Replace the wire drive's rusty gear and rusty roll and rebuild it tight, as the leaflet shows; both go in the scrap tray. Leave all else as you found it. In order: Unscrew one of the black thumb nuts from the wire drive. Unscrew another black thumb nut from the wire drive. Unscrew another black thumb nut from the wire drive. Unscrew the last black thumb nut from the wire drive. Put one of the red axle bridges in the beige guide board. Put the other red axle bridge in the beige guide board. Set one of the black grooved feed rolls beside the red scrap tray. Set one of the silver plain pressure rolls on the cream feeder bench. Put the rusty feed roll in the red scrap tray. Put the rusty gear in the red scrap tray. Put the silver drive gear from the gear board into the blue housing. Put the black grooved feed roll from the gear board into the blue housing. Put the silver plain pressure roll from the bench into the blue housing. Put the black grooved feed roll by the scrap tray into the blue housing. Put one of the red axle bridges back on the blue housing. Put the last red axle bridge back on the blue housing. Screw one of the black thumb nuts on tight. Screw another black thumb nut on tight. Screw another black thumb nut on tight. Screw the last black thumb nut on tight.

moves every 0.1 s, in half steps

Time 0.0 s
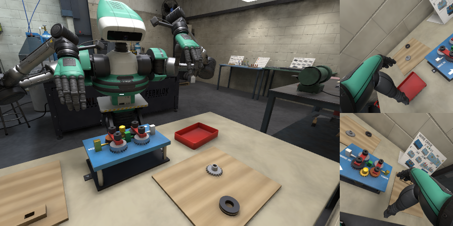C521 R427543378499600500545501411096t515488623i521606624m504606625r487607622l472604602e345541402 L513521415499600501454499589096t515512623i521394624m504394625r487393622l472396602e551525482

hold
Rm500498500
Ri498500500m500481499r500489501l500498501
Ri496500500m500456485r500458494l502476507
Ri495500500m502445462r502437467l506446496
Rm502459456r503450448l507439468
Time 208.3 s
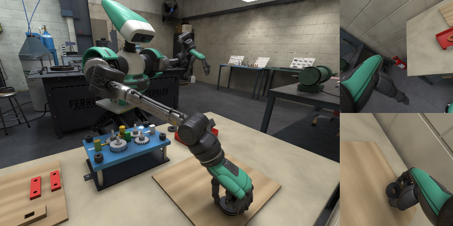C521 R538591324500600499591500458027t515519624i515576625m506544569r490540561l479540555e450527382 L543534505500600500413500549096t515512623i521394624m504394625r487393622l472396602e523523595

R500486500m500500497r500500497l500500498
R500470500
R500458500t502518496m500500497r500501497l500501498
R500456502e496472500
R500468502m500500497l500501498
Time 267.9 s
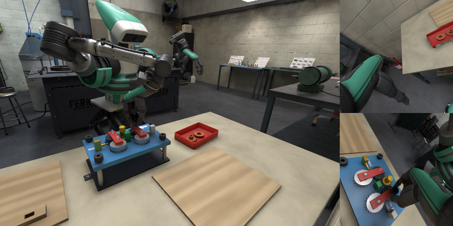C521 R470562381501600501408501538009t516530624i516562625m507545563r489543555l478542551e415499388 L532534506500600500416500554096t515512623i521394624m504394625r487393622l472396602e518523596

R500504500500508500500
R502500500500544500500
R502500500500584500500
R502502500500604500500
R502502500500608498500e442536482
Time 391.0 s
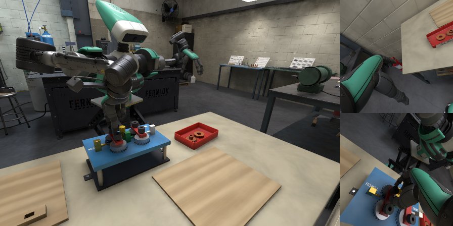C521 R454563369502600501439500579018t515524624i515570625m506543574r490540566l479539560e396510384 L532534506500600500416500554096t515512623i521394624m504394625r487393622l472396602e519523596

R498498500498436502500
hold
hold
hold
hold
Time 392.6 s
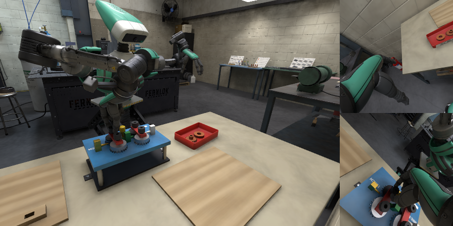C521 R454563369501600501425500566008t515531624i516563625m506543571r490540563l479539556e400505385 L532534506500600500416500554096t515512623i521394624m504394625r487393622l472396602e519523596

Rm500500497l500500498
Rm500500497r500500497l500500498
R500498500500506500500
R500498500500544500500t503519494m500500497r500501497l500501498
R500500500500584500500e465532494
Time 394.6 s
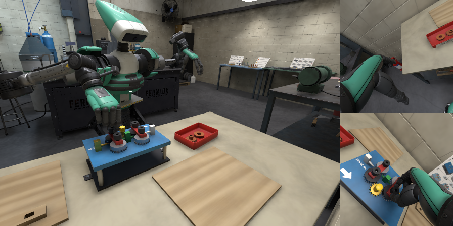C521 R453563369500600501569501428009t515531624i515563625m506545563r490542556l478542551e355537401 L532534506500600500416500554096t515512623i521394624m504394625r487393622l472396602e519523596

R500500500500610502500
R500500500500610502500
R500500500500610502500
R500500500500610502500
R500500500500610504500
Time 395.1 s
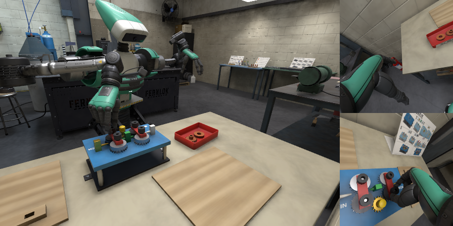C521 R453563369502600501486501401009t515531624i515563625m506545563r490542556l478542551e371523389 L532534506500600500416500554096t515512623i521394624m504394625r487393622l472396602e518523596

R502500500500610504500e601430471 Le500500502
R502500500502610504500e595408487
R498498498502610504500e587408500
R498498498500604504500e573430506
R498498500500566504500
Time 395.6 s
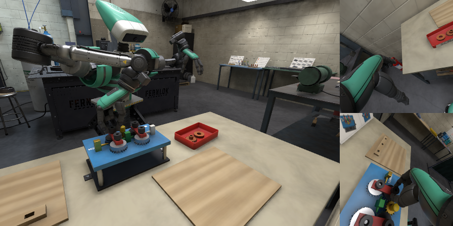C521 R454563369501600500410501457008t514531624i515564625m506545563r490542556l478542551e394504386 L533534506500600500416500554096t515512623i521394624m504394625r487393622l472396602e519523596

R498498500502526502500
hold
hold
R500498500500494502500t501514496i502485496r500501500
R500498500500480500500t501505499i501495499
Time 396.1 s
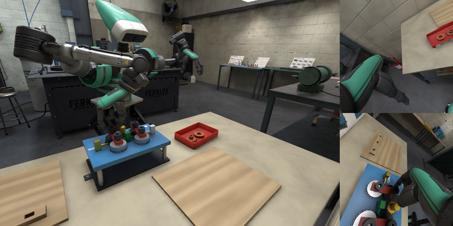C521 R454563369500600501407500464009t515531624i515564625m506545563r490543556l478542551e396503386 L533534506500600500416500554096t515512623i521394624m504394625r487393622l472396602e518523596

R498498498500446500500t500499500i500501500r500499500e470504503
R498500500500412500500t500499500r500499500e442530501
R498500502500396500500t499499500i500502500e421566499
R500500502500392500500t499498500i500502500
R500500500500392500500t499496500i500503500
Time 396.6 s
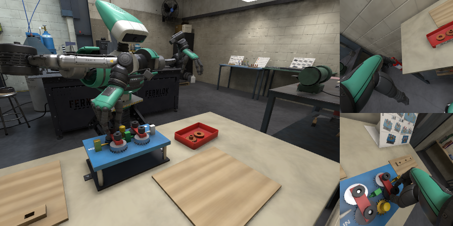C521 R454563369500600502456501410013t515528624i515566625m506545563r490542556l478542551e380513387 L532534506500600500416500554096t515512623i521394624m504394625r487393622l472396602e519523596

R500498500500392498500i500502500
R498500500500392498500t500497500i500502500m500499505r500498502l500499501
R498500500500392498500m500499506r500499506l501498505e421584551
R498500500500394498500i500501500m500500506r500499506l500498504
R498500500500394498500m500500503l501499506e449560548
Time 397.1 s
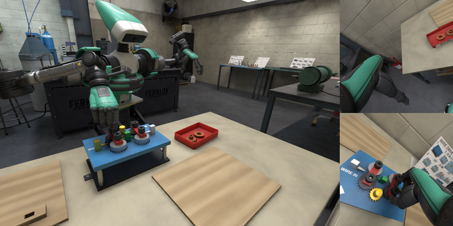C521 R453563369499600501559502419018t515524624i515570625m506544569r490540562l478540555e359535397 L532534506500600500416500554096t515512623i521394624m504394625r487393622l472396602e519523596

R500500498500392498500m500500502r500500502
R500500498500392498500m500500502r500500502l501500504
R498500498502392498500m500500502r500500502l500500502e502508500
R500500500502392498500m500500502r500500502
R500498500502392498500m500500502r500500502
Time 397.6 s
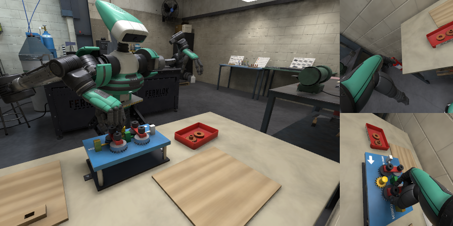C521 R453563369499600500600501495018t515524624i515570625m506544571r490540565l479539559e357540400 L532534506500600500416500554096t515512623i521394624m504394625r487393622l472396602e519523596

R500500500502392500500m500500502
R502498500504392500500m500500502
R502498500502392500500
R500498500502392500500
R500498500502392500500
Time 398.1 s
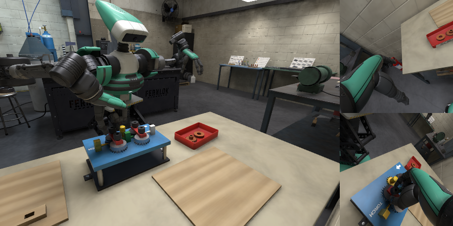C521 R453563369501600500550500586018t515524624i515570625m506544574r490540566l479539559e372523389 L532534506500600500416500554096t515512623i521394624m504394625r487393622l472396602e519523596

R502500500502392500500
R502500500500392500500
R500500500500392502500
R500498500500392502500
R500500502498392502500e563458501
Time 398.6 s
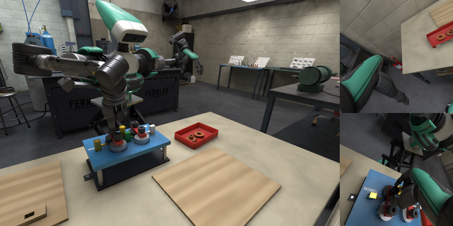C521 R454563369502600501455499589018t515524624i515570625m506544574r490540566l479539559e393513384 L532534506500600500416500554096t515512623i521394624m504394625r487393622l472396602e519523596

R500498502498400502500e551438510
R498496500498438502500
R498498500500476502500
hold
hold
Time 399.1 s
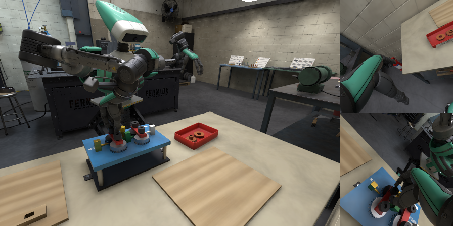C521 R454563369501600501425499566018t515524624i515570625m506544574r490540566l479539559e400505385 L532534506500600500416500554096t515512623i521394624m504394625r487393622l472396602e519523596

hold
hold
Rt500505500i500495500
hold
Rt500505500i500495500
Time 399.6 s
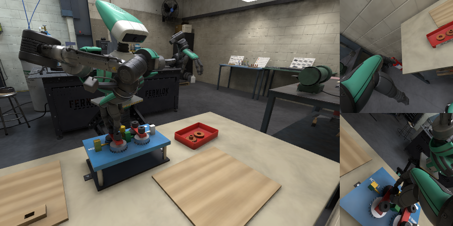C521 R454563369500600501425499566012t515528624i515566626m506544574r490540566l479539559e400505385 L532534506500600500416500554096t515512623i521394624m504394625r487393622l472396602e519523596

Rt500504500i500495500
Rt500499500i500497500
Rt501507498i501493498r500500499
Rt502514496i502486495m500500497r500500497l500500497
Rt502520494i503481493l501500497
Rt502519494m500500497r500500497
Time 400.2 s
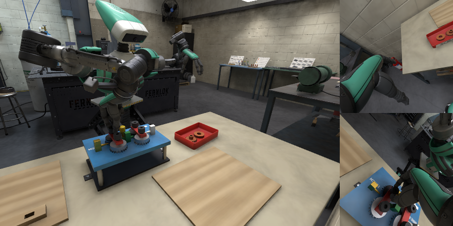C521 R454563369500600501425499566009t515530624i515563625m507544571r490540563l479539557e400505385 L532534506500600500416500554096t515512623i521394624m504394625r487393622l472396602e519523596

Rt502520493i503481493m500500497r500500497l501501498
Rm500500497l500500498
Rm500500497r500500497l500500498
Rm500500497r500500497l500500498
R500498500500524500500
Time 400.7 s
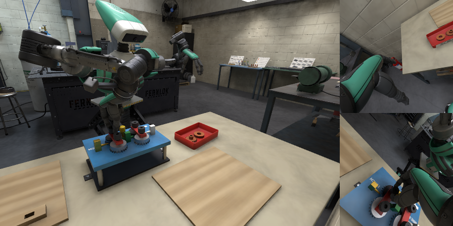C521 R454563369500600501426499567008t514531624i515563625m507544567r491540559l479540554e400505385 L532534506500600500416500554096t515512623i521394624m504394625r487393622l472396602e519523596

R500498500498568498500m500500497r500501498l500501498
R500500500498598498500e453540493
R500498500500608500500t502519494m500500497r499501498l500501498
R500498500502610500500
R500498500500608498500
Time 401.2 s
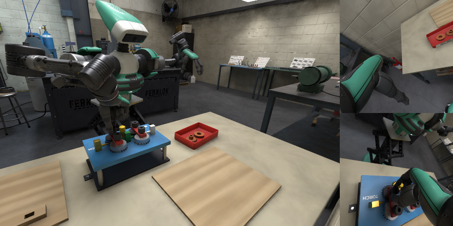C521 R454563369500600500497500600008t515531624i515563625m507544563r490541557l478541551e388513385 L532534506500600500416500554096t515512623i521394624m504394625r487393622l472396602e519523596

R500498500500608498500m500501499r500502499l500501499
R500498500500608498500
R500500500500610500500
R500500500500610500500
R500500500500608500500
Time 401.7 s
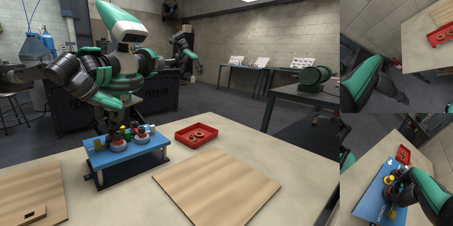C521 R454563369500600500588500547009t515531624i515563625m507545562r490543556l478542551e365529393 L532534506500600500416500554096t515512623i521394624m504394625r487393622l472396602e519523596

R500500500500608500500
R500500500500608498500e456546541
R500500500500610498500
R500500500500610500500
R500500500500610500500e496496502
